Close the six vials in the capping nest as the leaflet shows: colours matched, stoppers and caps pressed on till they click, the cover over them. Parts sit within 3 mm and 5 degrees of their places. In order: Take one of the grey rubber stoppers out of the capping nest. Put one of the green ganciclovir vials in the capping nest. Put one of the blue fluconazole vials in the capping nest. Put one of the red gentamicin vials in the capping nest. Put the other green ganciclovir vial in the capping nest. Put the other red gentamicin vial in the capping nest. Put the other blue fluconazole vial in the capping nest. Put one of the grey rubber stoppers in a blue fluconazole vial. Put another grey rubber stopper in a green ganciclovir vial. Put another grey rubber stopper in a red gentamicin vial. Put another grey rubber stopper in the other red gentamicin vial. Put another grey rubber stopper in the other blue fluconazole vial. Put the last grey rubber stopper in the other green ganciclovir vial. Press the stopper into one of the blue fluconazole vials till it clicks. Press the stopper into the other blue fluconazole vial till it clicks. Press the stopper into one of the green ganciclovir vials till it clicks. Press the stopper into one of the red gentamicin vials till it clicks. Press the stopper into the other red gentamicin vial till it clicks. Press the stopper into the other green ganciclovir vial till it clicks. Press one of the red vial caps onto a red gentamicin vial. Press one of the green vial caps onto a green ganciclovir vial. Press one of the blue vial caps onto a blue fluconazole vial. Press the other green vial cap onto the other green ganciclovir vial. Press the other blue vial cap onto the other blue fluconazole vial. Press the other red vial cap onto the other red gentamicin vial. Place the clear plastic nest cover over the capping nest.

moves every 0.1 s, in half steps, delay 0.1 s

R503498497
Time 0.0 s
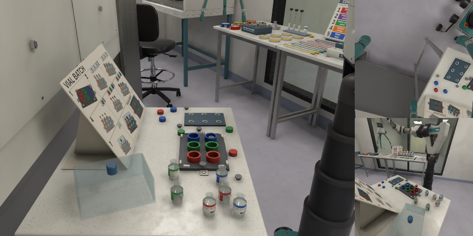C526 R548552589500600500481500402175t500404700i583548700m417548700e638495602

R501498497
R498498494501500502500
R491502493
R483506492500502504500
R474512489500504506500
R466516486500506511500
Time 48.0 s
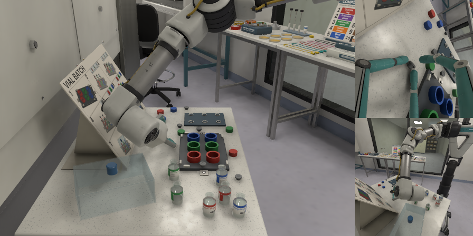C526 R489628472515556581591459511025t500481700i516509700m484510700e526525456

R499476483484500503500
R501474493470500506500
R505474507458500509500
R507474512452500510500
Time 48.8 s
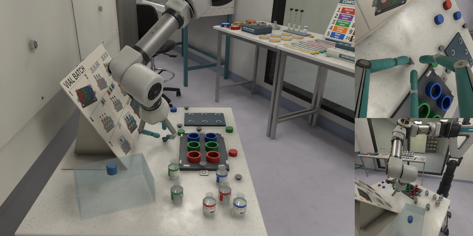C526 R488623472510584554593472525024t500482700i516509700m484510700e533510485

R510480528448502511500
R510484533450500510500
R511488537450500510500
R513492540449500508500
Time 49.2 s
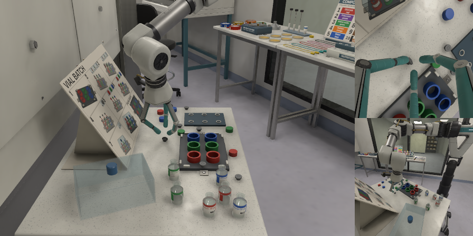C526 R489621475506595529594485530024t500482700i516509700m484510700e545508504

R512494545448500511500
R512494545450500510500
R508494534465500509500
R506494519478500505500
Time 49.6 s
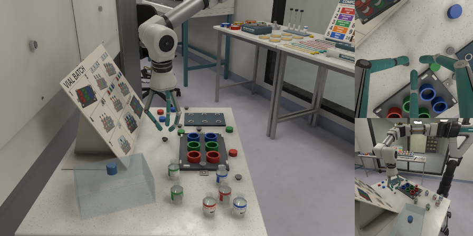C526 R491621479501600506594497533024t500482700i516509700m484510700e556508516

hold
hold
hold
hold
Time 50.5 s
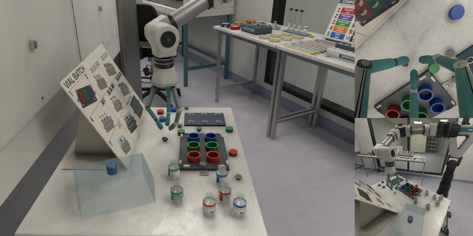C526 R490622480500600499594500535019t500485700i514508700m486508700e561509520

R501524491502486499500t500505500i495498500m505497500
Rt500505500i495498500m505497500e490500491
R504500498500498500500t500505500i495498500
Rt500505500i496497500m505497500
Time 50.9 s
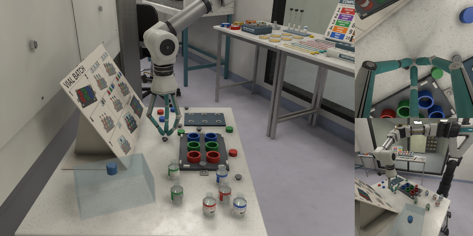C526 R490627479500600500591500542006t500491700i508505700m492505700e559510518

Rt500505500i496497500m505497500
Rt500501499i499499499m501499499
Rt500506498i493496497m507496497
R501498493
R501502487i493496498
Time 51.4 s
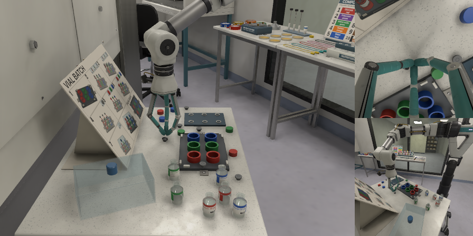C526 R490627479500600500591500542000t500495699i505503699m495503699e559510518

R500502480
R500500480
R502498480
R503496481
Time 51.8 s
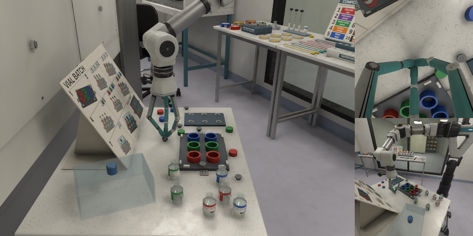C526 R490627477500600500591500542000t500495700i505503700m495503700e557510516

R504496483
R502496484
R500496485
R501496487
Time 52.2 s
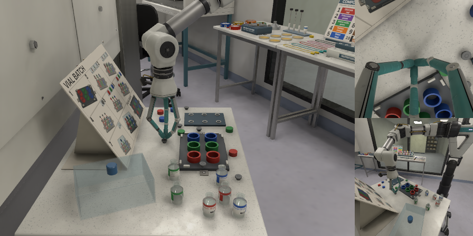C526 R490627474500600500591500542000t500495700i505503700m495503700e556510515

R501496487
R502496488
R502490490
R503482492
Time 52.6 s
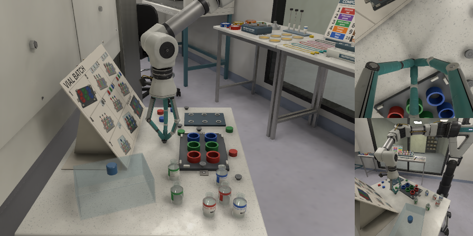C526 R489627473500600500591500542000t500495700i505503700m495503700e555510515

R503472492
R503468492
R504474494
R503484497
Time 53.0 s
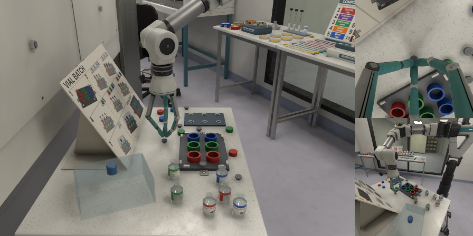C526 R489623472500600500591500542000t500495700i505503700m495503700e556509516

hold
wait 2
R502496495t500503499i495497498m505497498
R502496488t500495499i503501499m497501499
R502496484t500487500i510506500m490506500
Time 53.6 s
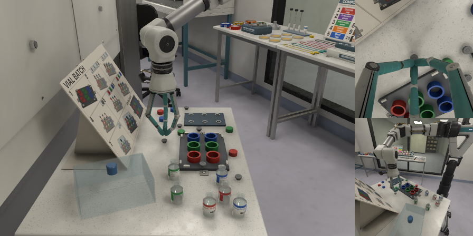C526 R489623472500600500591500542000t500495700i505503700m495503700e556509515

R502498484t500486500i512507500m488507500
hold
hold
hold
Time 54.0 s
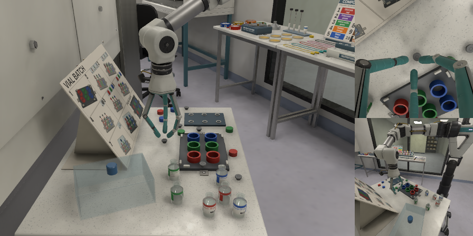C526 R489623470500600500591500542027t500480700i517510700m483510700e555509515

hold
R510486461t500497500i502501500m498501500
R517474421t500494500i505503500m495503500
R525460374e457488460
R530452344e448480448
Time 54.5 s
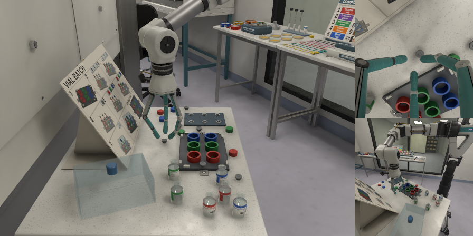C526 R490621463500600500591500542035t500476700i520512700m480512700e553508512

R533448327
R534450325502500499500
R532466345
R525482374
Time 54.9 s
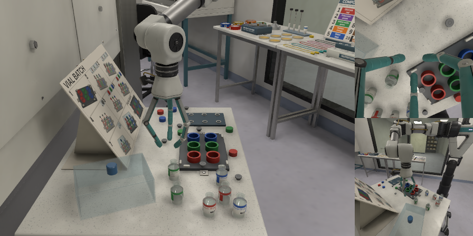C526 R494615441500600500591500542039t500474700i522513700m478513700e545506505

R518494419
hold
hold
hold
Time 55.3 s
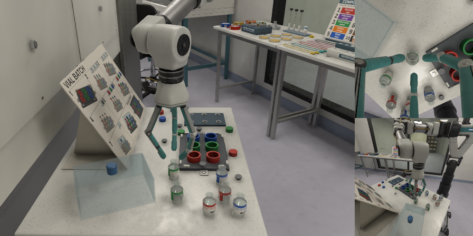C526 R497613425500600501591500542039t500474700i522513700m478513700e539506495

hold
R504522498
R503546497
R503560497e491524484
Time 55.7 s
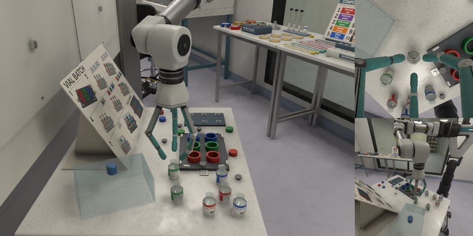C526 R497613425500600500591500542039t500474700i522513700m478513700e538506495

R503556497
R504536498
hold
hold
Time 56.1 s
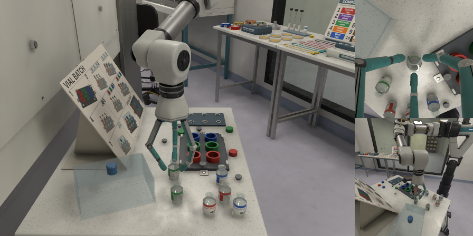C526 R497623424500600501591499542039t500474700i522513700m478513700e537509493

R502500499
hold
hold
Rt500503500i497498500m503498500
Rt500505500i495497500m504497500
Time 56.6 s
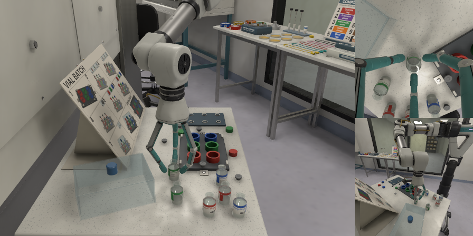C526 R497623424500600500591500542039t500474700i522513700m478513700e537510493

Rt500505500m504497500
Rt500505500i495497500m504497500
Rt500505500i495497500m505498500
Rt500501500m505498500
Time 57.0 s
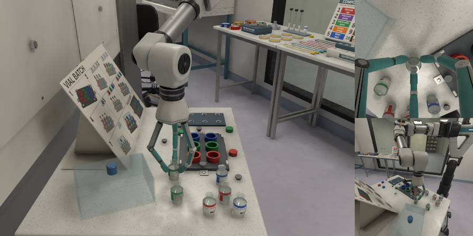C526 R497623424500600500591500542027t500480700i517510700m483510700e537510493

Rt500503499i496497499m504498499
Rt500507497i491494496m509494496
R504492498t500511497i487493495m512493495
R507462506t500510497i487493495
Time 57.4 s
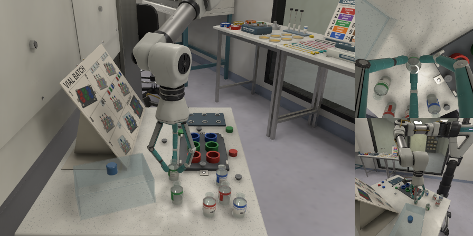C526 R497623424500600500591500542025t500481699i516509700m484509699e537509493

R512430519
R529418559
R549426601
R567456637
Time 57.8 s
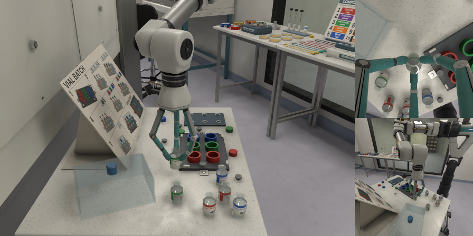C526 R500613431500600500591500542025t500481699i516510700m484509699e543505502

R573482652
R567508637
R554520607
R534520566
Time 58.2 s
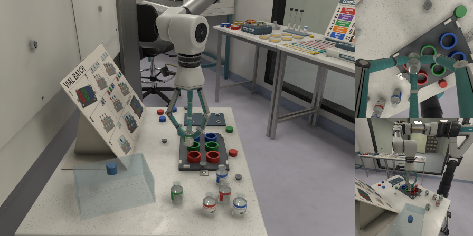C526 R510612453500600500591500542025t500481699i516510700m484509699e560505519

hold
hold
R504498500
hold
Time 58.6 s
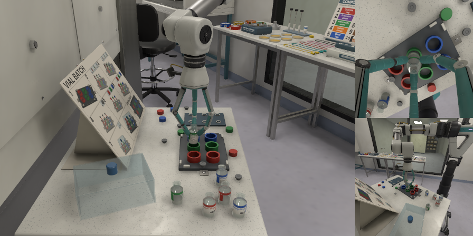C526 R512614457500600500591500542025t500481699i516510700m484509699e563506521

hold
R504506498
R504514498
R504524498
R504528498
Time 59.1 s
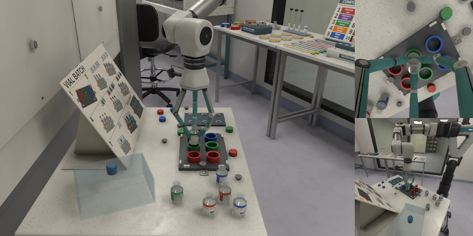C526 R513616457500600500591500542025t500481699i516510700m484509699e563506521

R502526499i488491495e494504496
R504524498e494502496
R502514499498500501500e497498497
hold
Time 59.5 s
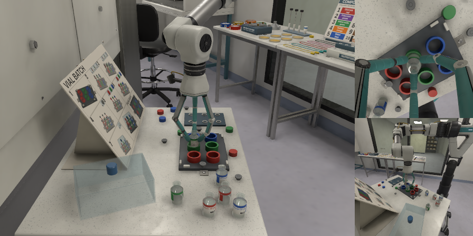C526 R513620457500600500591500542025t500481699i516509700m484509699e561507520

hold
R504498498
hold
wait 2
R504500498t500507498i490494497m508495497
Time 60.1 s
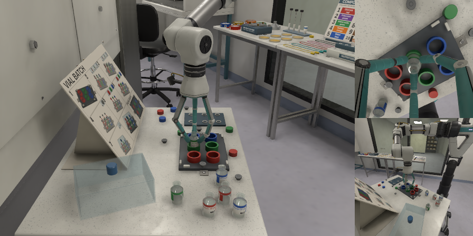C526 R513620457500600500591500542025t500481699i516509700m484509699e561506520

Rt500502499i497498499m503498499
R502502499t500499500i501500500m499500500
Rt500499500i501501500m499501500
Rt500498500i502501500m498501500
R504492498t500498500i502501500m498501500
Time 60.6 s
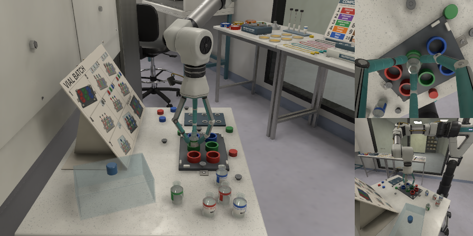C526 R512621457500600500591500542028t500479699i518510700m482510700e561507520

R504466498t500495500i505503500m496503500
R507436491
R520426455m497502500
R537434413
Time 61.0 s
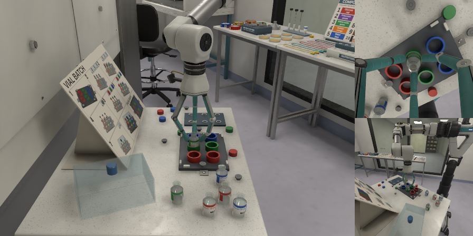C526 R513616457500600499591500542038t500474699i522513700m478513700e563505521

R553456373
R559478353e423492435
R566494348e414494419
R565504351
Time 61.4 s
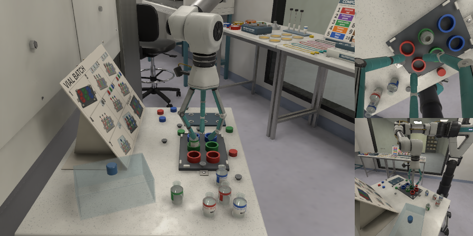C526 R520609439500600500591500542039t500474699i523513700m478513700e552504512

R557514374
R544522403
R529518440
hold
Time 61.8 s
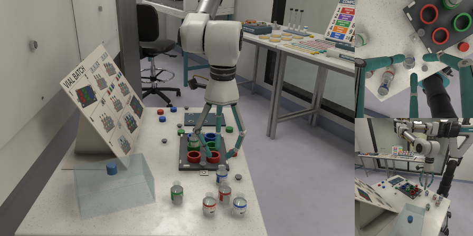C526 R528612420500600500591500542039t500474699i523513700m478513700e541505499

hold
hold
hold
hold
